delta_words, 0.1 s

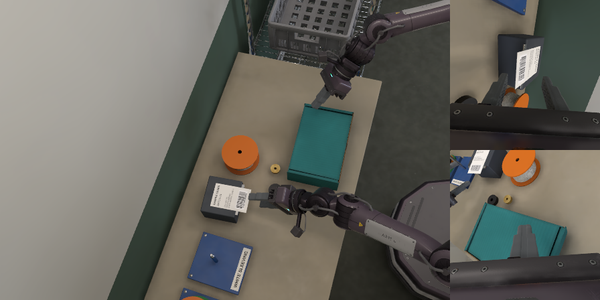R 110 1284 703, -59 71 -39, -19 35 92, 0. L -81 1329 414, -86 47 20, -46 -88 11, 53. Base. Camera 1441, -12 91 40, 99 14 0

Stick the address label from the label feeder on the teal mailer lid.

R right 0 L left 10 down 5 away 6 B500500500
